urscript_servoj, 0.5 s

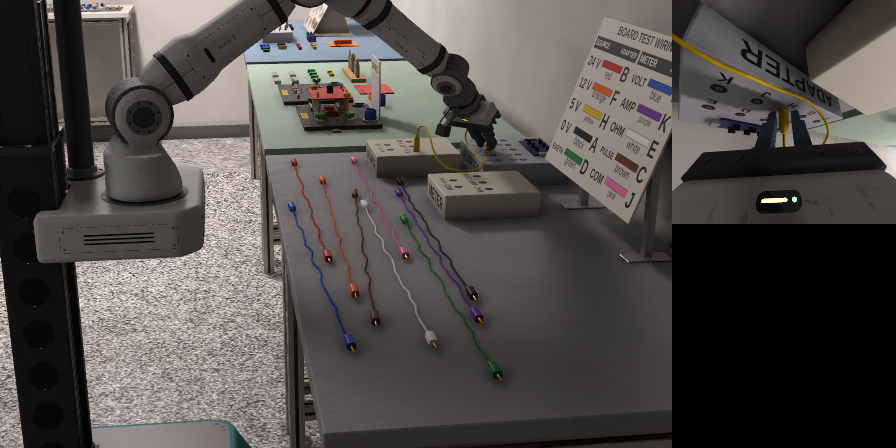R joints -13 50 79 53 23 -75, 797 237 71, 49 43 -76, -68 73 -3, 20. Torso joints 462. Base. Camera 218 -1826 590, 11 94 -32, 99 -12 -1
servoj([-0.2221, 0.8661, 1.3796, 0.9289, 0.3950, -1.3175])
rq_move(208)
set_torso([0.462])
set_base([0.000, 0.000, 0.0000])

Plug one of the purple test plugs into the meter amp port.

servoj([-0.2021, 0.7202, 1.3410, 0.4739, 0.6036, -0.9577])
set_base([0.000, 0.000, 0.0002])
